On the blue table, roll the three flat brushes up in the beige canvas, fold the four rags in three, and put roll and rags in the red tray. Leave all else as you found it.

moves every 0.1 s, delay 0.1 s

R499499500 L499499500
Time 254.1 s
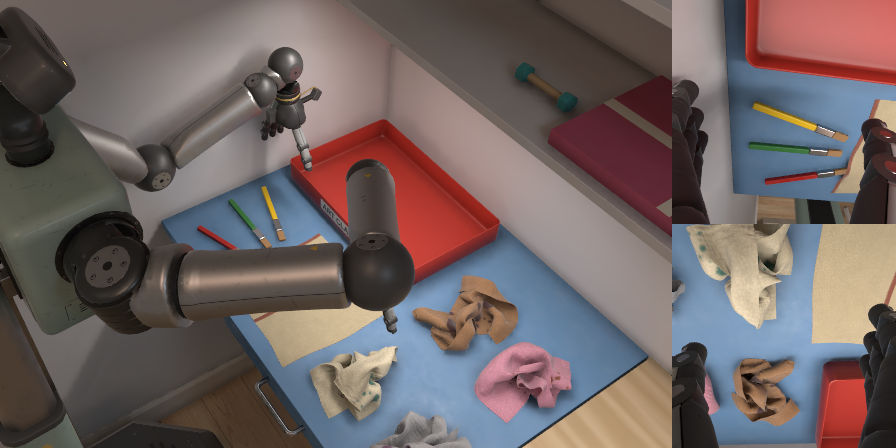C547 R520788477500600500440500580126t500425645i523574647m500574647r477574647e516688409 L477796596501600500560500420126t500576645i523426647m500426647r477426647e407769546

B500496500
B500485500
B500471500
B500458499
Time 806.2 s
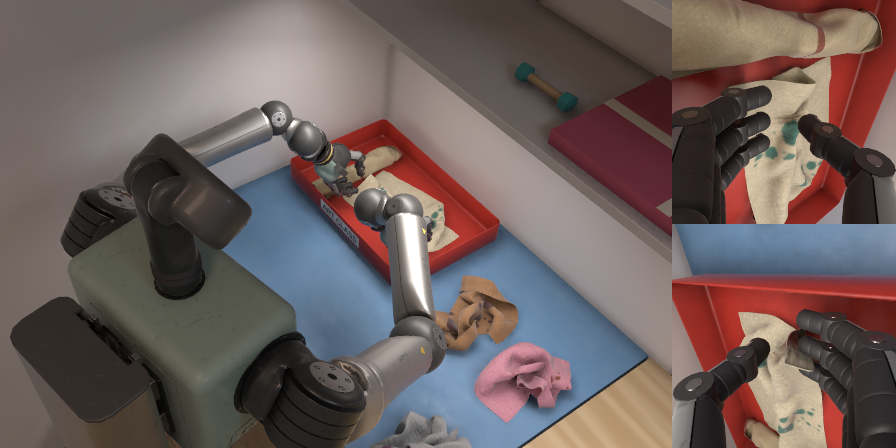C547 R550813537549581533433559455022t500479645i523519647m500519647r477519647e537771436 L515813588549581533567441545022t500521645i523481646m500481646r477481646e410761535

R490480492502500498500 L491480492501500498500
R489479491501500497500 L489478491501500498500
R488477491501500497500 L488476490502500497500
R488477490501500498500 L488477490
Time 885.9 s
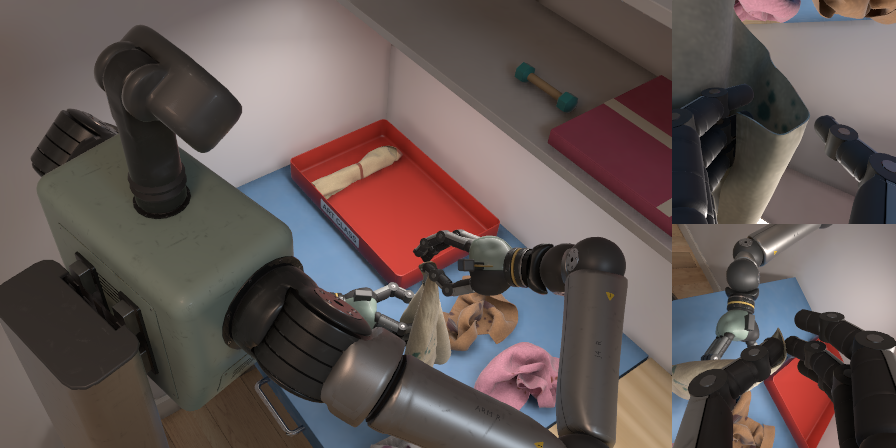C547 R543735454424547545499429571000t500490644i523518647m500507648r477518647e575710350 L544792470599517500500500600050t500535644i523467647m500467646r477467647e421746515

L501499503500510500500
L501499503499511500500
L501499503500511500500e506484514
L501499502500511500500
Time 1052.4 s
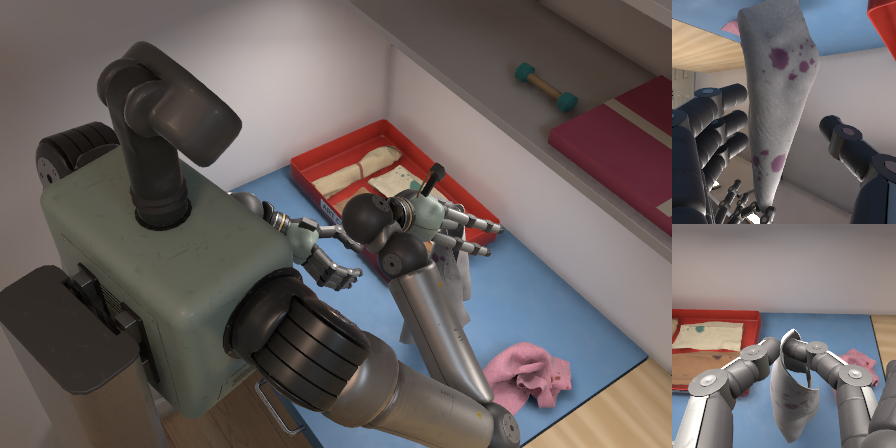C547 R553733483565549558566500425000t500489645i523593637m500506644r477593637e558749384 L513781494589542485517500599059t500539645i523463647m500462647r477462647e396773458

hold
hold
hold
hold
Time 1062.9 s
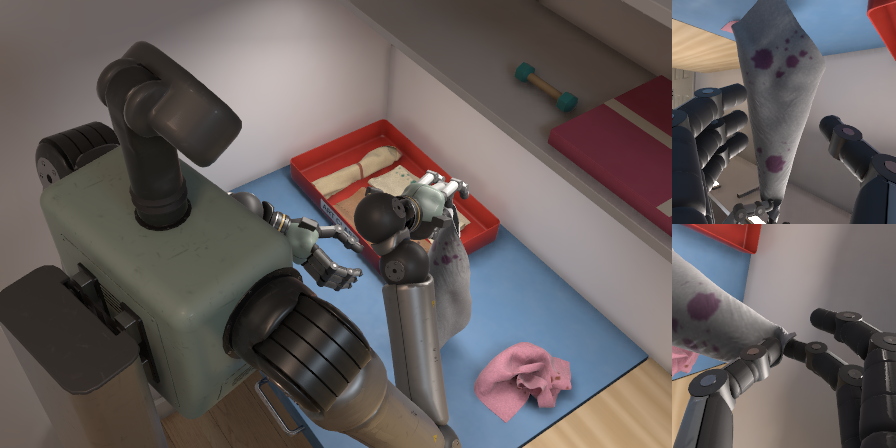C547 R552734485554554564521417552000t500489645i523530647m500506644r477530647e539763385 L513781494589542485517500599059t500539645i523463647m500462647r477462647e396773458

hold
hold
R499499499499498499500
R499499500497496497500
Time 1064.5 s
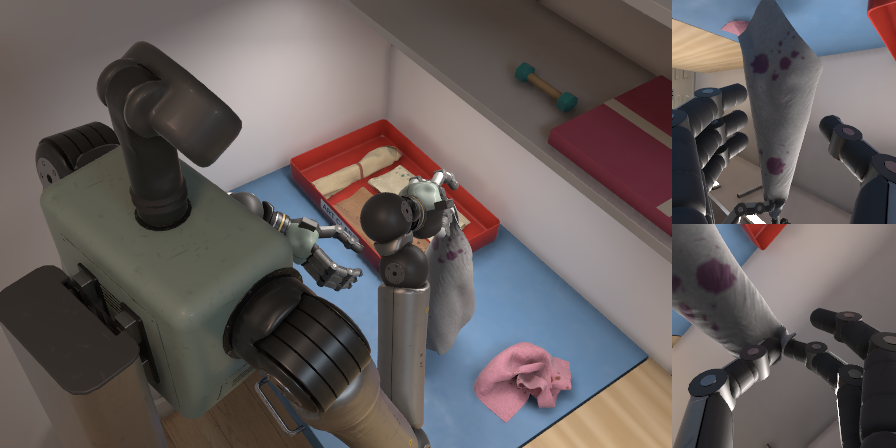C547 R551734487549555568471437572000t500489645i523530647m500506644r477530647e526768388 L513781494589542485517500599059t500539645i523463647m500462647r477462647e396773458

R499500500493492493500
R499499500493492493500
R499499500494492492500
R499499499495492491500
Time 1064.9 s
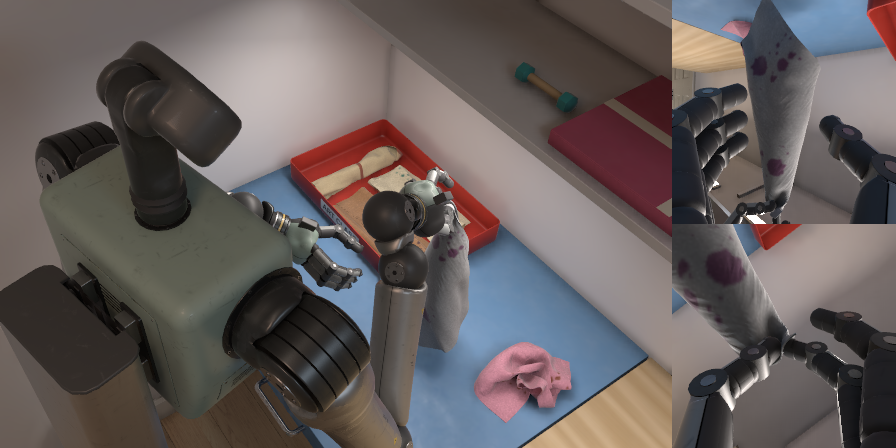C547 R551734487547556568455449573000t500489645i523530647m500506644r477530647e521770390 L513781494589542485517500599059t500539645i523463647m500462647r477462647e396773458

R498499499495492492500
R498499500494492492500
R499499500494491491500m500492496
R500499500495491491500
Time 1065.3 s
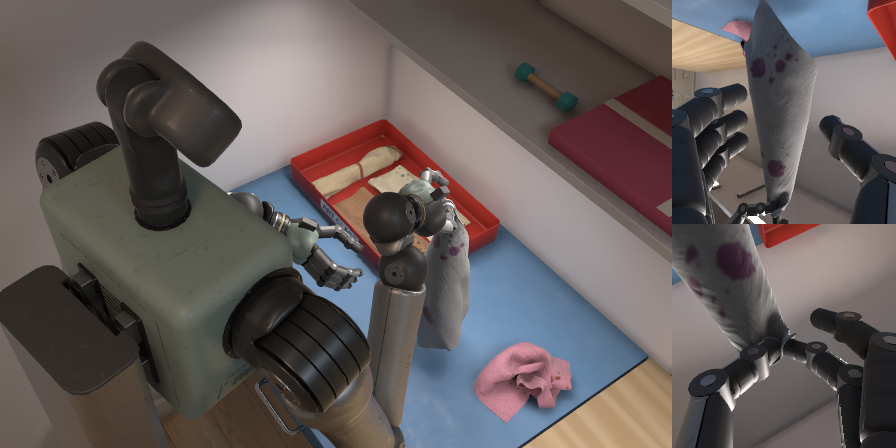C547 R550734488545556570440462570000t500489645i523530647m500506644r477530647e517771391 L513781494589542485517500599059t500539645i523463647m500462647r477462647e396773458

R499499500495492492500
R498500499494492492500
R499500499494492492500
R499499500495492491500
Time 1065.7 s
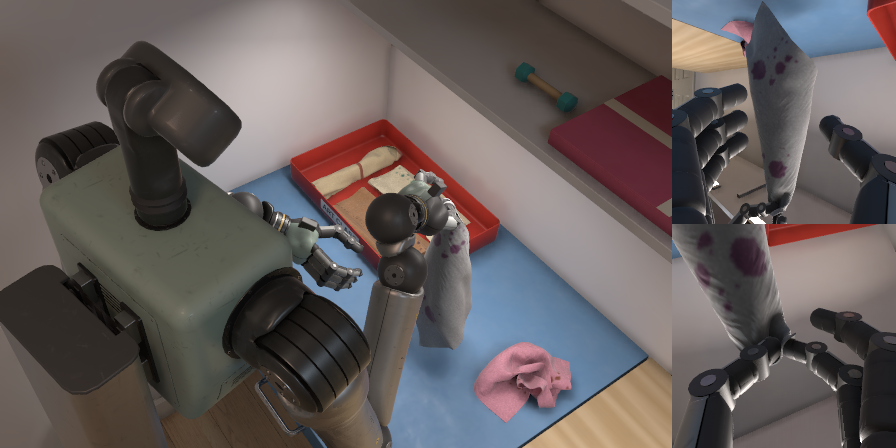C547 R550734488543556571427476564000t500489645i523530647m500506644r477530647e512771393 L513781494589542485517500599059t500539645i523463647m500462647r477462647e396773458

R499499500495492491500
R499499499494492492500
R499499499494491492500
R499499500495492492500
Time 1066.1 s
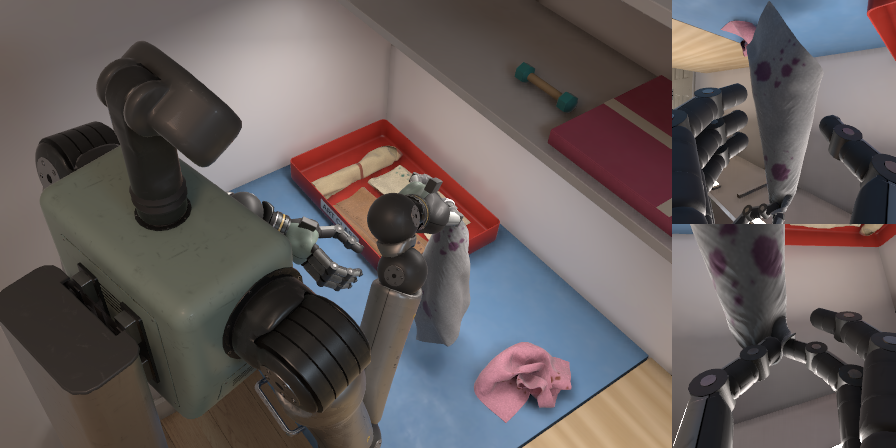C547 R550734488542556571417491555000t500489645i523530647m500506644r477530647e507772395 L513781494589542485517500599059t500539645i523463647m500462647r477462647e396773458

R499499500496494493500
R500499499497495495500
hold
hold
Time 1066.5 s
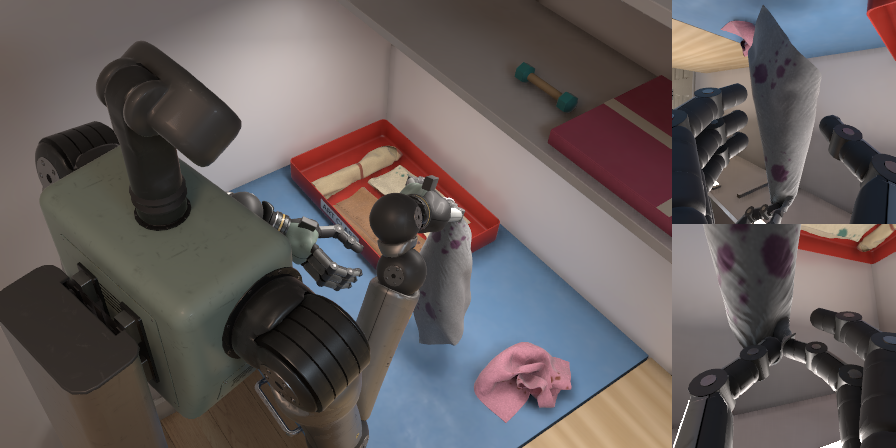C547 R550734489540556572413499549000t500489645i523530647m500506643r477530647e504772397 L513781494589542485517500599059t500539645i523463647m500462647r477462647e396773458

hold
hold
hold
hold
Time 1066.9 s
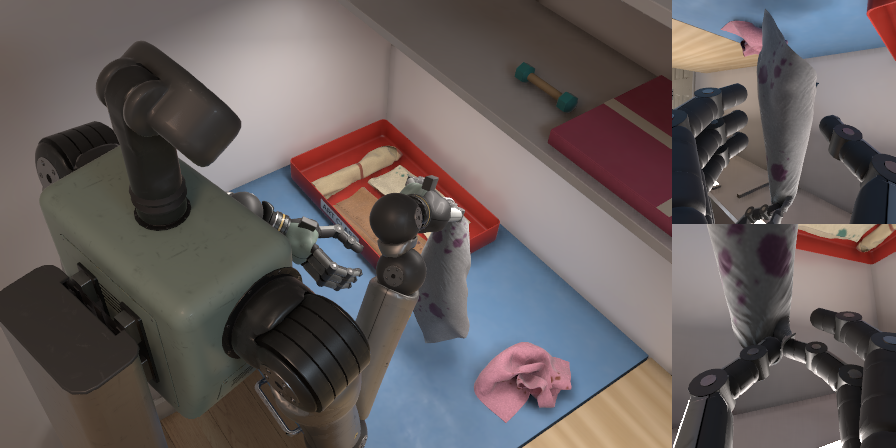C547 R550734489541556572413499549000t500489645i523530647m500506643r477530647e504772397 L513781494589542485517500599059t500539645i523463647m500462647r477462647e396773458

hold
hold
hold
hold
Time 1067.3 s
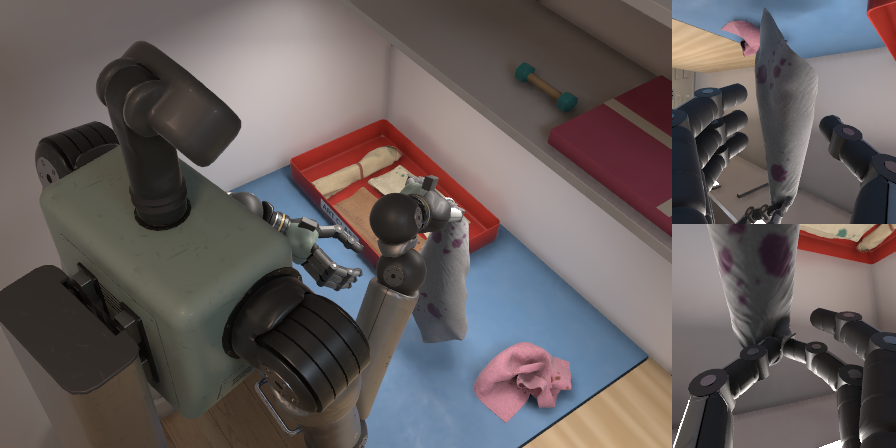C547 R550734489541556572413499549000t500489645i523530647m500506643r477530647e504772397 L513781494589542485517500599059t500539645i523463647m500462647r477462647e396773458

hold
hold
hold
hold
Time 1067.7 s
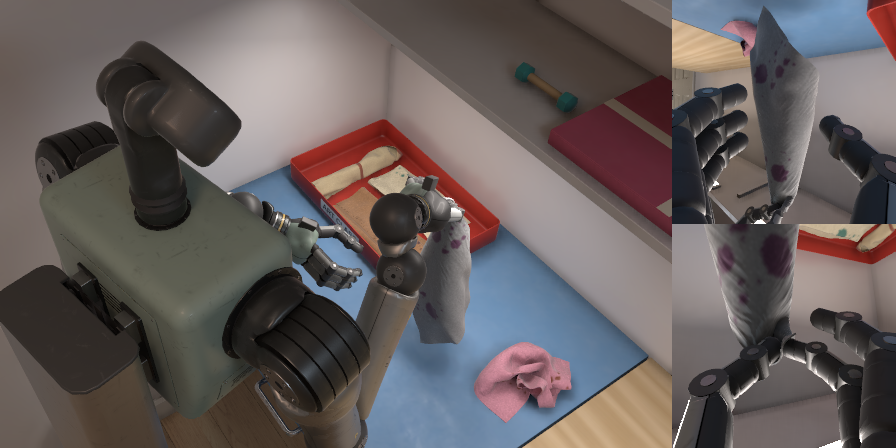C547 R550734489541556572413499549000t500489645i523530647m500506643r477530647e504772397 L513781494589542485517500599059t500539645i523463647m500462647r477462647e396773458

hold
hold
hold
hold
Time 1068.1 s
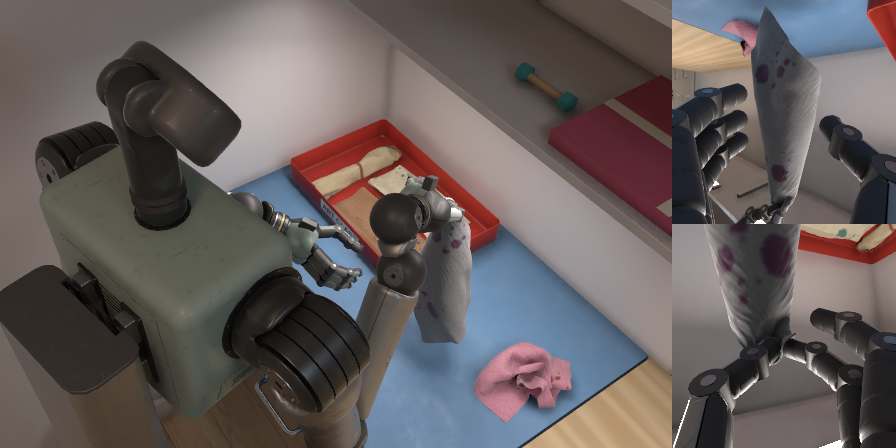C547 R550734489541556572413499549000t500489645i523530647m500506643r477530647e504772397 L513781494589542485517500599059t500539645i523463647m500462647r477462647e396773458

L502497505499503499500t500501500i500499500m500499500r500499500e498499520
L505495512499506498500t500505500i500495500m500496500r500496500e496497540
R499500500 L508493520499510496500t500508500i500492500m500492500r500492500e498492557
L510490524498513495500t500511500i500489500m500490500r500490500e501486566
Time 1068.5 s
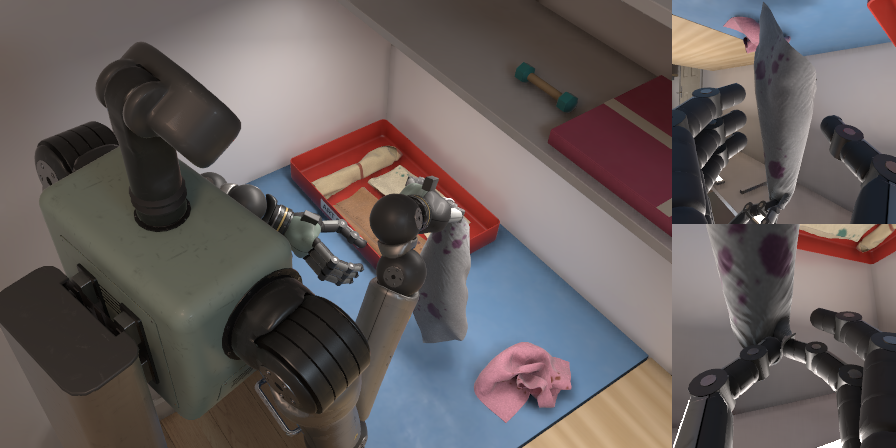C547 R550734488541556572413499549000t500489645i523530647m500506643r477530647e504772397 L515779498589539476526500597067t500543645i523458647m500458647r477458647e395771473

L512489526498514495500t500512500i500489500m500489500r500489500e509482565
L514489524498514495500i500492500e516480559
L517488520498514495500e522478554
L519488518497514495500e527475550
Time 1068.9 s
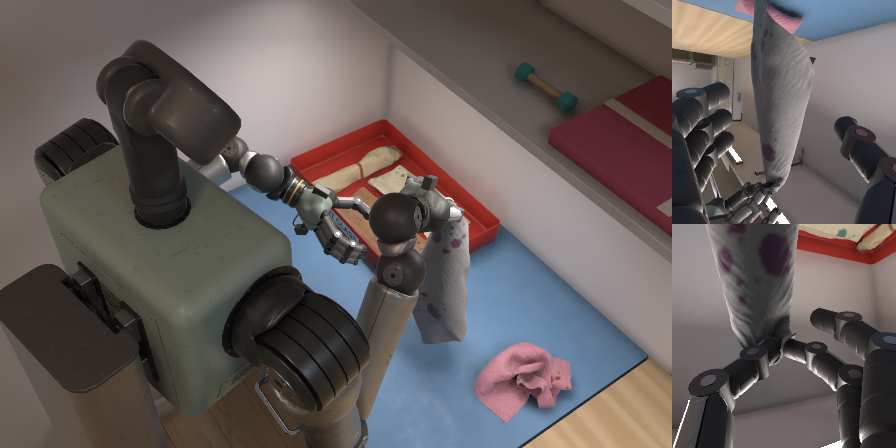C547 R549734489541556572413499549000t500489645i523530647m500506643r477530647e505772396 L521774509584531456546500589087t500553645i523448647m500448647r477448647e400763499

L521487517497514496500e531470549
L522488516497514497500e535465547
L522488515498514497500m500499500e541460544
L522487515498514497500e547454539
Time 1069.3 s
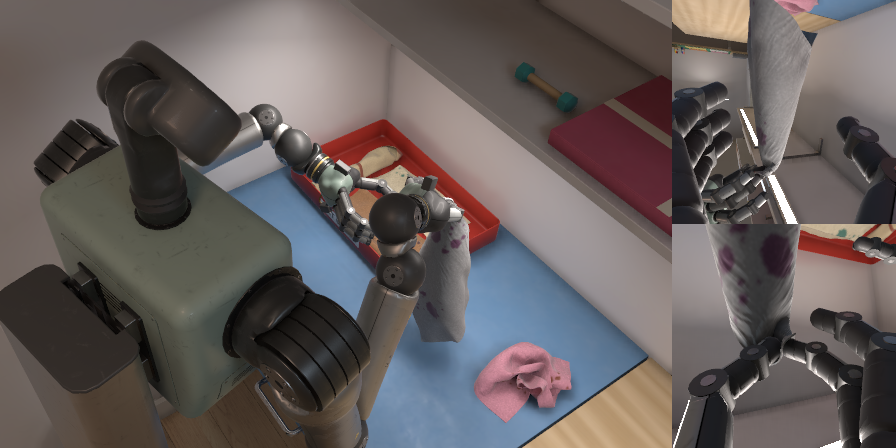C547 R549734489541556572413499550000t500489645i523530647m500506643r477530647e505772396 L530770516574524438564501577089t500554645i523448647m500448647r477448647e415748520

L520488514498513497500e551452531
L518489511498511497500e555451522
L516490508498509498500e558449514
L513491508499507499500e554450506
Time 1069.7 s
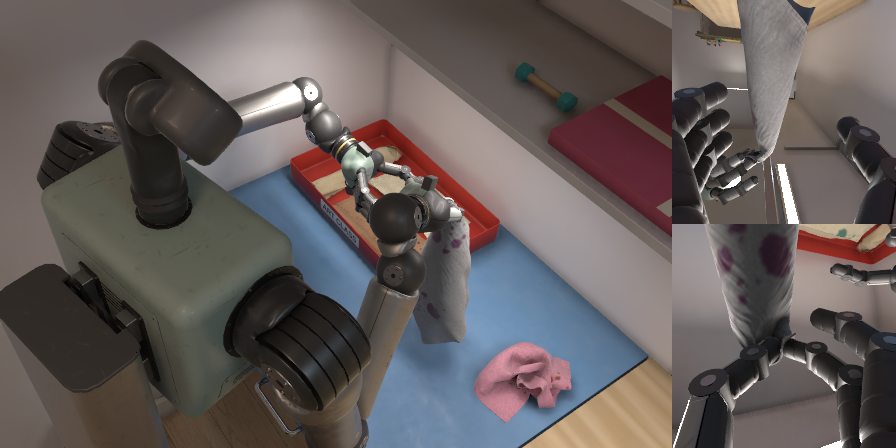C547 R550734489541556572413499550000t500489645i523530647m500506644r477530647e505772396 L538765521563518424577501564089t500554645i523448647m500447647r477448647e437727530

L510494506499505499500
L506494505500503499500
L501496502
L498499499
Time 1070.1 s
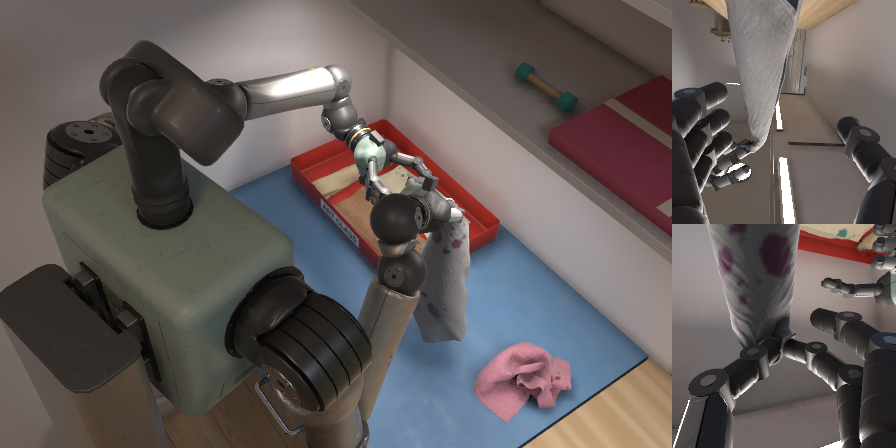C547 R550734488541556572413499549000t500489645i523530647m500506643r477530647e505772396 L541763524559517421580500560089t500554645i523448647m500447647r477448647e450715530

hold
hold
hold
hold
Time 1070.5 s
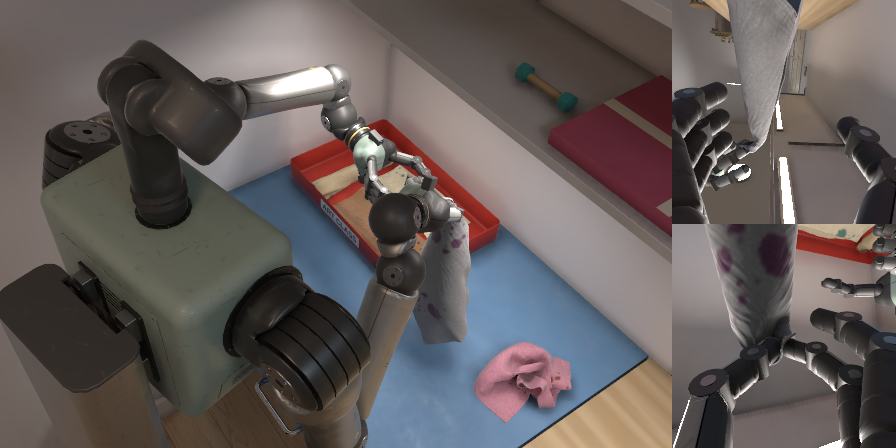C547 R549734489541556572413499549000t500489645i523530647m500506643r477530647e504772396 L541763525559517421580500560089t500554645i523448647m500447647r477448647e450715530

hold
hold
hold
hold
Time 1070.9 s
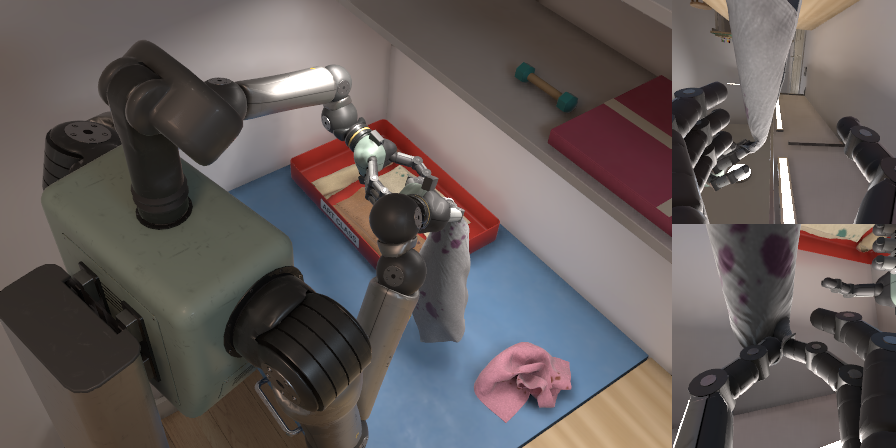C547 R549734489541556572413499549000t500489645i523530647m500506643r477530647e504772396 L541763524559517421580500560089t500554645i523448647m500447647r477448647e450715530

L499498497
L498498496e506499498
Le506499498
hold
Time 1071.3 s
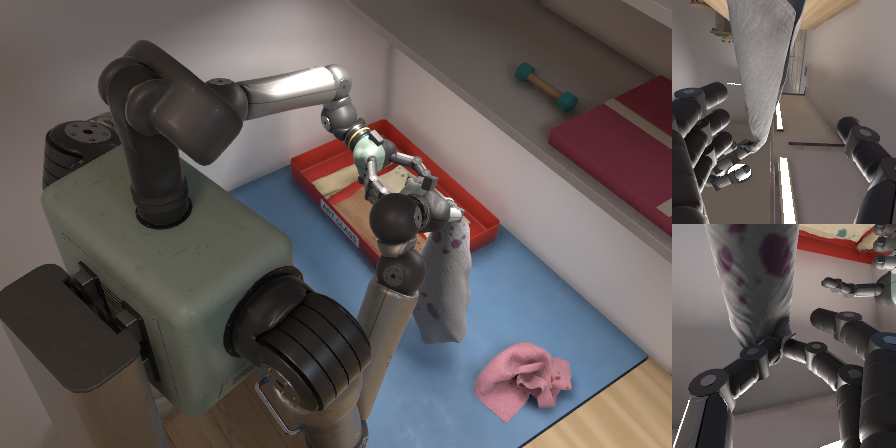C547 R549734489541556572413499549000t500489645i523530647m500506643r477530647e504772396 L541763524559517421580500560089t500554645i523448647m500447647r477448647e451715530

hold
hold
hold
hold
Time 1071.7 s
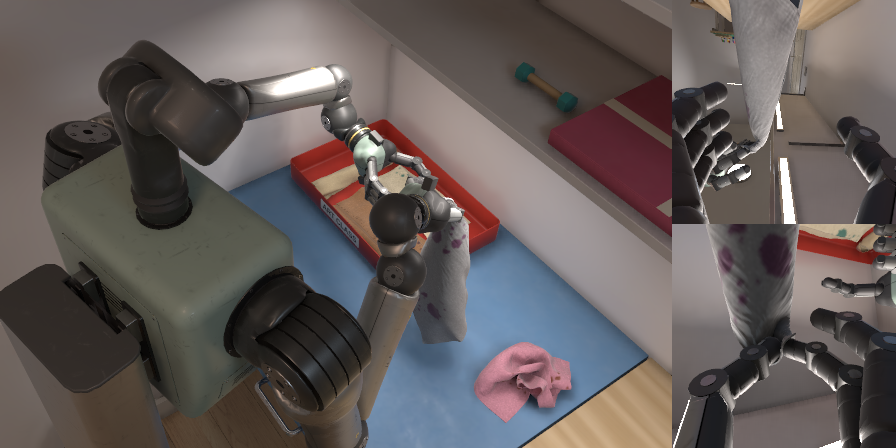C547 R549734489541556572413499549000t500489645i523530647m500506643r477530647e504772396 L541763524559517421580500560089t500554645i523448647m500447647r477448647e451715530

hold
hold
hold
hold
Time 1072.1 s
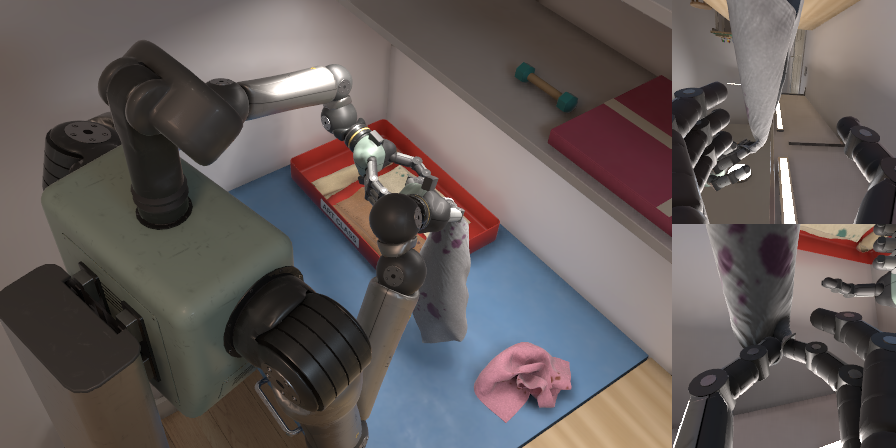C547 R550734489541556572413499549000t500489645i523530647m500506643r477530647e504772396 L541763524559517421580500560089t500554645i523448647m500447647r477448647e451715530

hold
hold
hold
hold
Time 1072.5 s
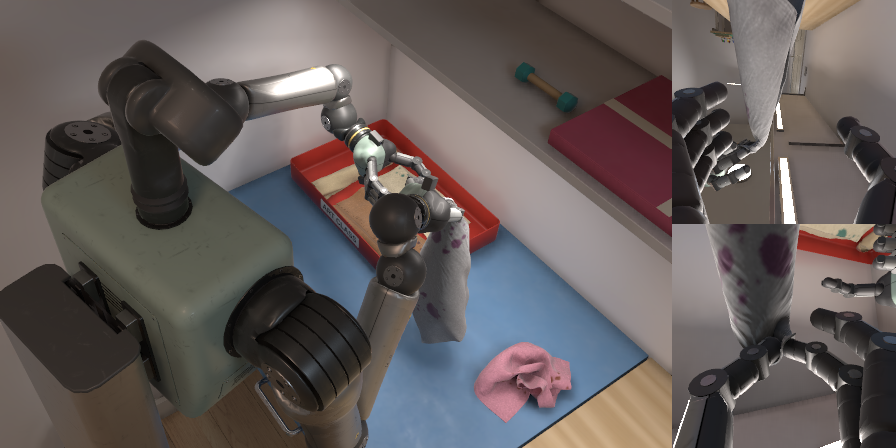C547 R550734489541556572413499549000t500489645i523530647m500506643r477530647e504772396 L541763524559517421580500560089t500554645i523448647m500447647r477448647e451715530

hold
hold
R499499499501502502500 L499499499e498499501
R499499499503504504500 L498499501e495499503
R498498500506506507500 L497500503500499500500e494500504
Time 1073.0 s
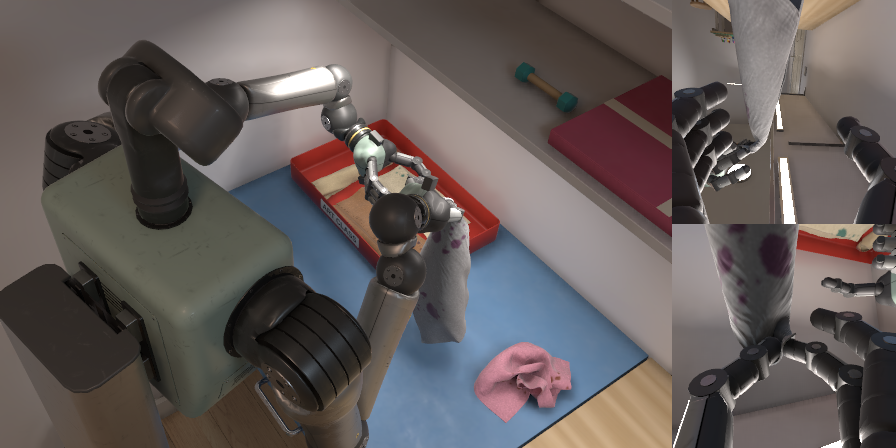C547 R549734489541556572414497551000t500489645i523530647m500506644r477530647e506772395 L541764524559517421580500560089t500554645i523448647m500447647r477448647e449715530

R497498501507508509500 L497500504500498500500
R496498502507509510500 L496500505500497500500
R496499502508509511500 L496501506500497500500e494502502
R495499503508510511500 L496501506500498500500e493501503
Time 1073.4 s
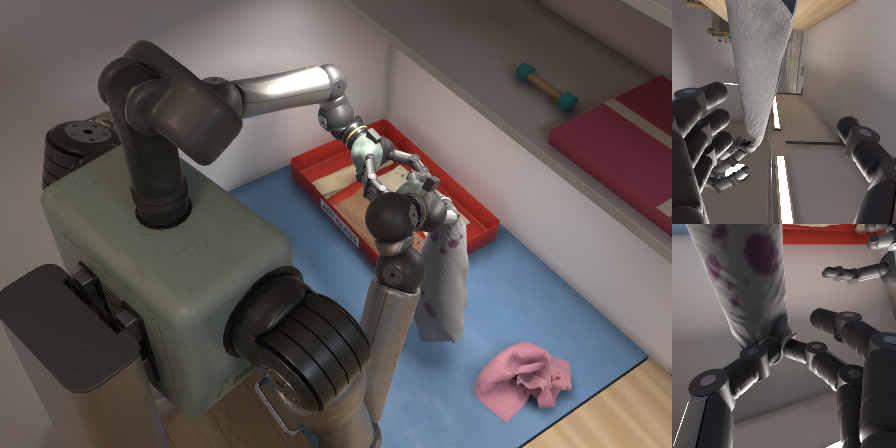C547 R548733490542555572423480560000t500489645i523530647m500506644r477530647e512771393 L540764527561517423578500562089t500554645i523448647m500447647r477448647e446716532

R495498503508510510500 L496500505501498500500
R495497503508509510500 L496501505501497500500
R495498504508508511500 L496501504
R494498504507509511500 L495501505500498500500
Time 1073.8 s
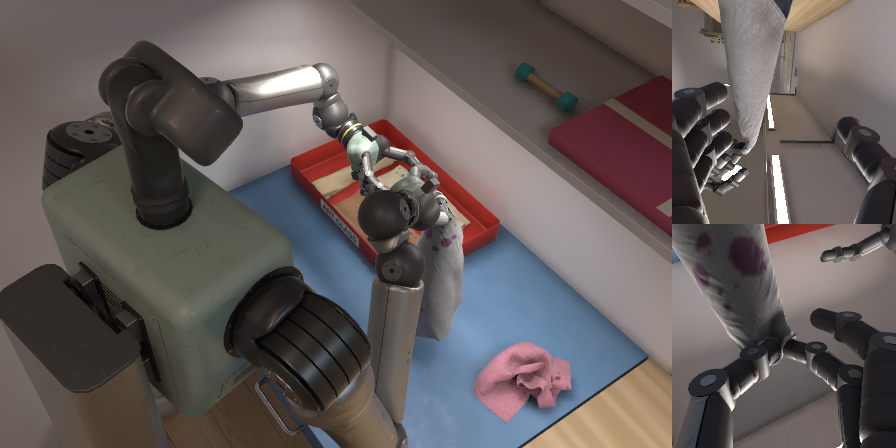C547 R546733492543554572437461567000t500489645i523530647m500506644r477530647e521770391 L538765531564518425576500565089t500554645i523448647m500447647r477448647e443717533

R494498504507509510500 L495500505500498500500
R493498505508509510500 L494501504500497500500
R493498505509508511500 L494501504e490502502
R492497506509507512500 L494501504500498500500
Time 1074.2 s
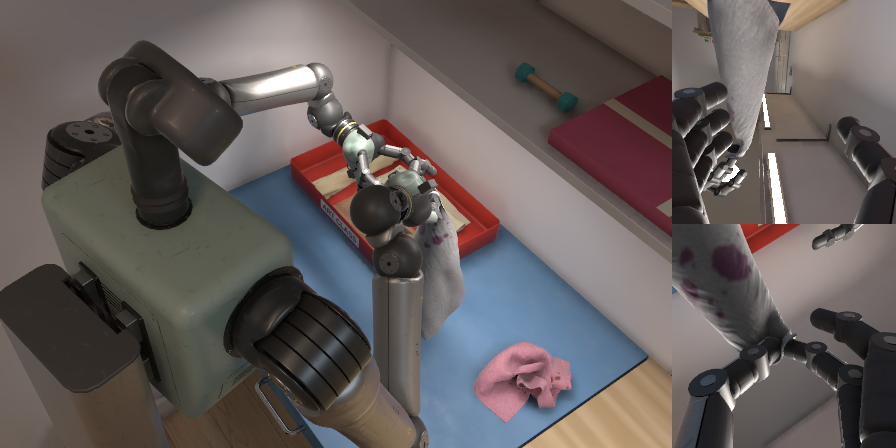C547 R544732494545553572454445569000t500489645i523530647m500506643r477530647e530766391 L536766534567518427574500568089t500554645i523448647m500447647r477448647e439718534

R491497507509507511500 L494500504500497500500
R490498508509507511500 L493501505500497500500
R490497508509507511500 L494501505500498500500
R490497509509507511500 L495501505500498500500
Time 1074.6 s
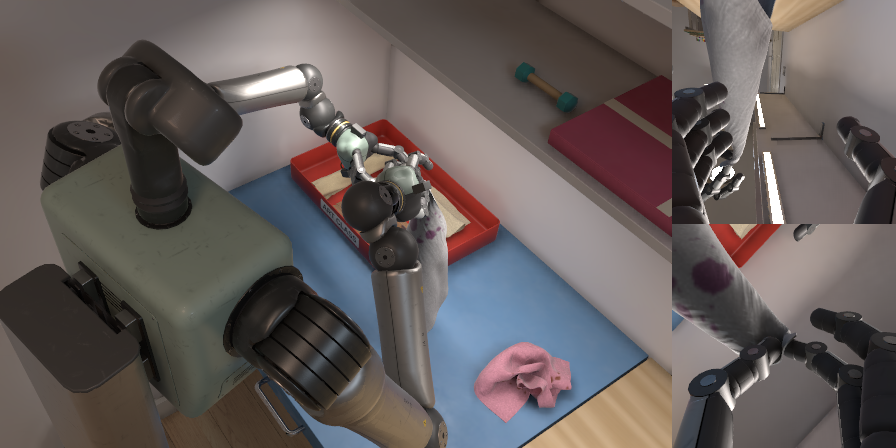C547 R540732498543551574472429565000t500489645i523530647m500506643r477530647e537763393 L534767537569518430571500570089t500554645i523448647m500447647r477448647e436719534

R490497509509508511500 L494501504500497500500
R490498508509507512500 L494501503500497500500
R490497507509507512500 L494501503500498500500
R491497506509507511500 L495499504500498500500
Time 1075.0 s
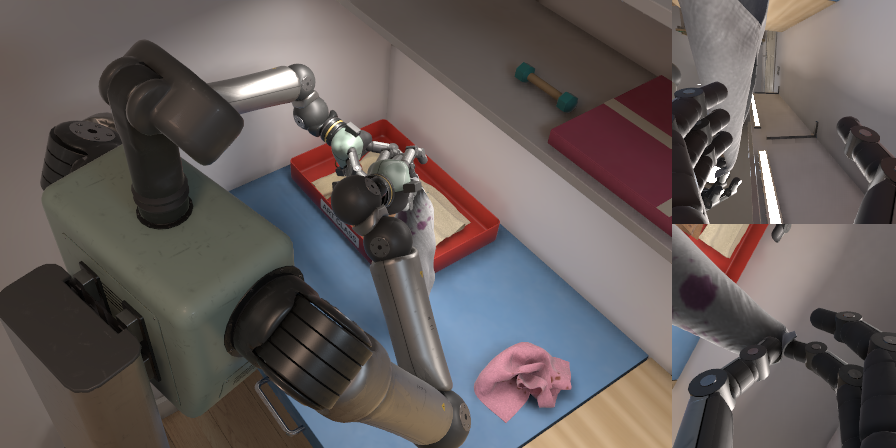C547 R536731502543549576493418557000t500489645i523530647m500506643r477530647e544758396 L532768539572517432569500573089t500554645i523448647m500447647r477448647e433721535

R493497506509507511500 L495499504500497500500
R494498505509504512500 L495499503
R495498504509501512500 L494499502500498500500
R495498503509499513500 L493498502
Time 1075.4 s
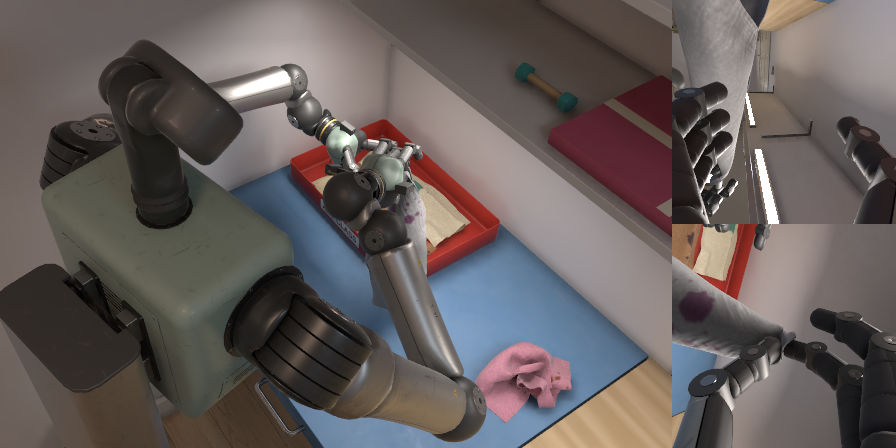C547 R533730505541546579512412546000t500489645i523530647m500506643r477530647e547756397 L530768542574517435566500575089t500554645i523448647m500447647r477448647e429722535

R495497503510499513500 L492499501501498500500
R496498503510499513500 L493498501
R497499502510500512500m500492496 L493499501500498500500
R497500501510500512500 L494498499
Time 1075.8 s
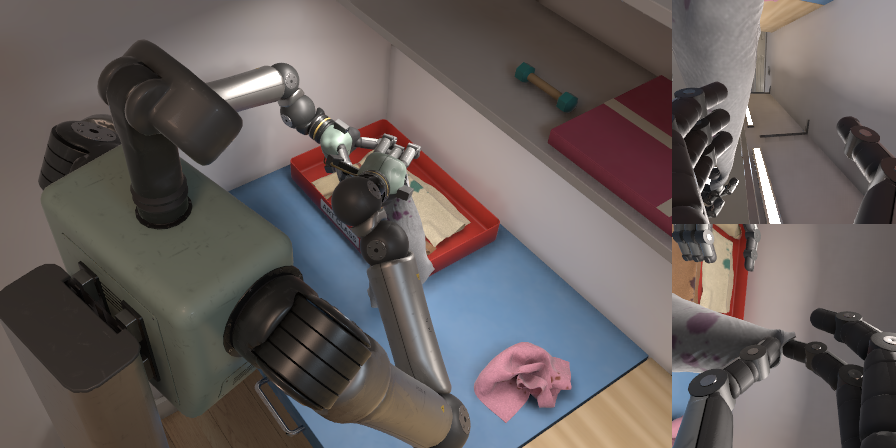C547 R530729507530543585530411534000t500489645i523530647m500505643r477530647e540761392 L527768544575518437564500576089t500554645i523448647m500447647r477448647e425724535

R499497500509499512500 L495499497500498500500
R497496500507498511500e418531511 L497498496
R497499497504498508500e414520520 L495499497500500500500
R500501496501498505500 L496499497500501500500
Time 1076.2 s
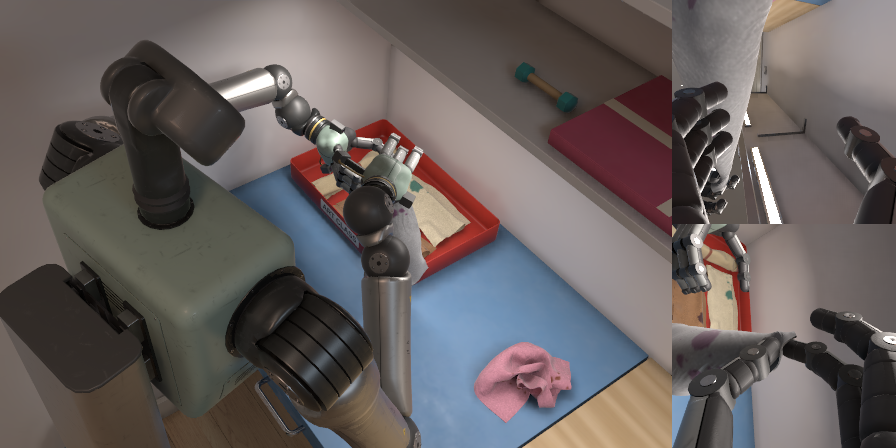C547 R529728508522537590544414525000t500489646i523530647m500505643r477530647e510771394 L525768544577518438563500578089t500554645i523448647m500447647r477448647e421726535

R502503497500499503500
Re502499504 L500499497
Re532499496
Re537498497
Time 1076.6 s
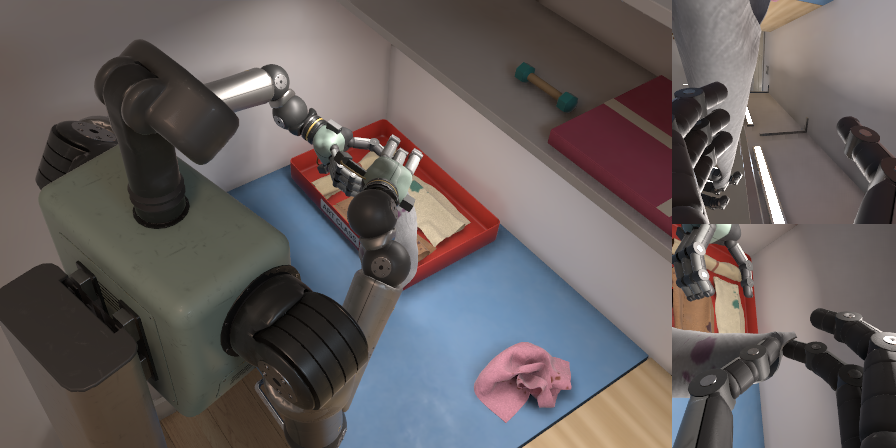C547 R529729507519538591547415525000t500489645i523530647m500505643r477530647e503771398 L524768543576518438563500577089t500554645i523448647m500447647r477448647e421726535

Re538496497
Re539494496
R498498500e542491495
Re544488495
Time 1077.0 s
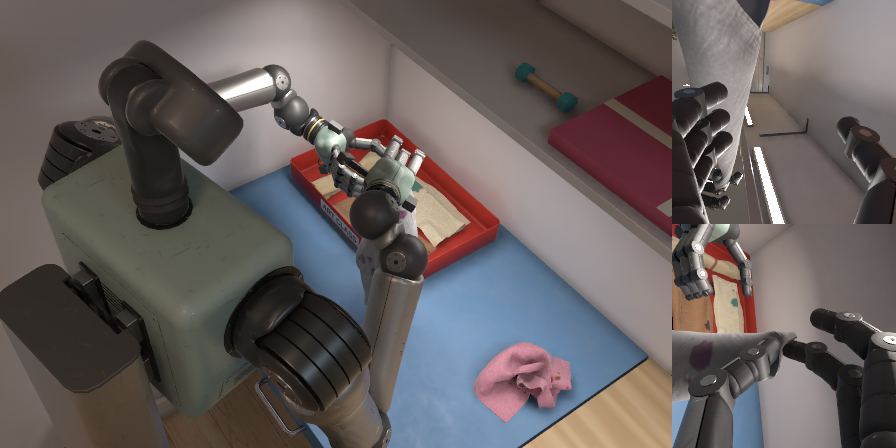C547 R530729507520538591547415525000t500489646i523530647m500505643r477530647e515770396 L525768543576518438563500577089t500554645i523448647m500447647r477448647e421726535

Re545485494
Re546482493
R500499498501499503500e537483495 L499498497500501500500
R499500497503496509500e517492498 L496498495
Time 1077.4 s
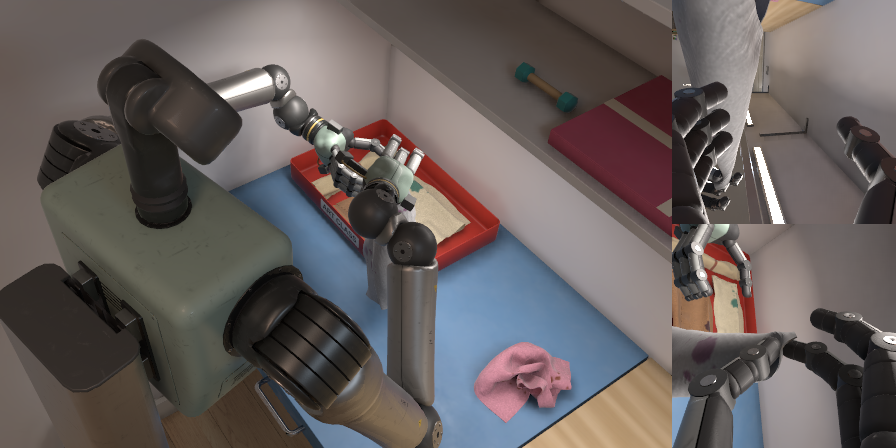C547 R530729507519538591547416525000t500489645i523530647m500505643r477530647e538762393 L525768543576518438563500577089t500554645i523448647m500447647r477448647e421726535

R497501496504494513500 L493499494500501500500
R496501495503494515500 L492499493500502500500
R496500494503494515500 L492498493
R497501494504494514500 L492498493500502500500
